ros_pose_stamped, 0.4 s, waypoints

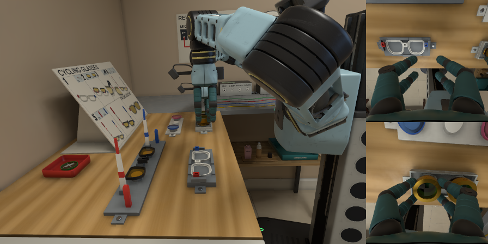R 382 -6 46, 0 0 -100, 29 -96 0, 38, tips 19 -27 130, 19 28 131, -19 27 131, -19 -27 131. L 327 215 125, 0 0 -100, 22 -98 0, 35, tips 19 26 131, 19 -26 131, -19 -26 131, -19 26 131. Base. Camera 211 766 290, 30 -90 -31, -95 -29 -6
right_pose: {position: {x: 0.3822, y: -0.0063, z: 0.0457}, orientation: {x: 0.989, y: 0.148, z: 0.001, w: 0.001}}
right_gripper: {position: 0.0384}
right_thumb: {thumb_x: 0.0190, thumb_y: -0.0270, thumb_z: 0.1303}
right_index: {index_x: 0.0186, index_y: 0.0277, index_z: 0.1307}
right_middle: {middle_x: -0.0186, middle_y: 0.0274, middle_z: 0.1307}
right_ring: {ring_x: -0.0186, ring_y: -0.0269, ring_z: 0.1308}
left_pose: {position: {x: 0.3267, y: 0.2150, z: 0.1248}, orientation: {x: 0.994, y: 0.110, z: -0.002, w: 0.002}}
left_gripper: {position: 0.0353}
left_thumb: {thumb_x: 0.0191, thumb_y: 0.0256, thumb_z: 0.1313}
left_index: {index_x: 0.0186, index_y: -0.0260, index_z: 0.1312}
left_middle: {middle_x: -0.0186, middle_y: -0.0260, middle_z: 0.1311}
left_ring: {ring_x: -0.0186, ring_y: 0.0256, ring_z: 0.1309}
base: {forward: 0.0000, left: 0.0000, turn_left: 0.000}

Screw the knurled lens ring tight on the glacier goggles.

right_pose: {position: {x: 0.3824, y: -0.0062, z: 0.0465}, orientation: {x: 0.936, y: -0.352, z: -0.001, w: 0.001}}
right_gripper: {position: 0.0240}
right_thumb: {thumb_x: 0.0187, thumb_y: -0.0152, thumb_z: 0.1271}
right_index: {index_x: 0.0186, index_y: 0.0081, index_z: 0.1250}
right_middle: {middle_x: -0.0186, middle_y: 0.0079, middle_z: 0.1250}
right_ring: {ring_x: -0.0186, ring_y: -0.0081, ring_z: 0.1252}
left_pose: {position: {x: 0.3265, y: 0.2150, z: 0.1251}, orientation: {x: 0.994, y: 0.110, z: -0.002, w: 0.002}}
left_gripper: {position: 0.0354}
left_thumb: {thumb_x: 0.0192, thumb_y: 0.0249, thumb_z: 0.1313}
left_index: {index_x: 0.0186, index_y: -0.0256, index_z: 0.1311}
left_middle: {middle_x: -0.0186, middle_y: -0.0256, middle_z: 0.1310}
